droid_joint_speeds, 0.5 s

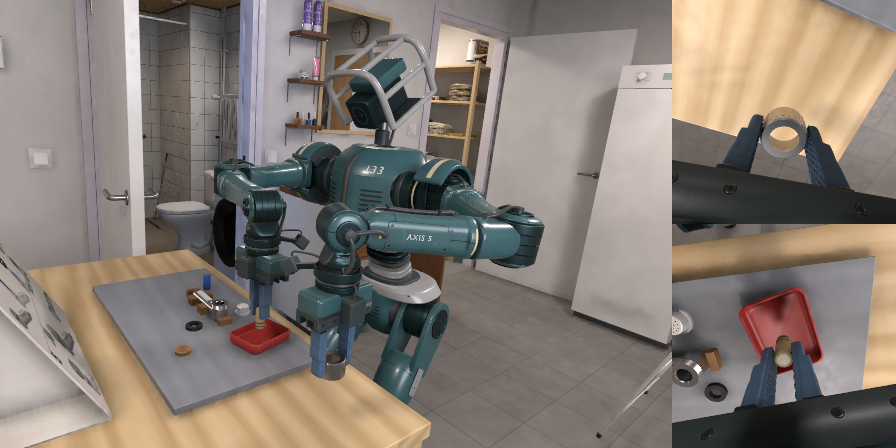R joints 90 -4 -90 68 -90 89 -108, 469 92 82, 0 1 -100, 0 100 1, 17. L joints 89 54 -84 83 89 -95 119, 519 341 106, -1 0 -100, -100 0 1, 43. Torso joints 379. Base. Camera 963 755 467, -70 -67 -24, -70 71 7

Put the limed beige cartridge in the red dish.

[-0.06, 0.00, -0.03, -0.02, -0.02, -0.04, -0.02, 1.00, 0.00, 0.00, 0.00, 0.00, 0.00, 0.00, 0.00, 0.70, 0.000, 0.000, 0.000, 0.000]
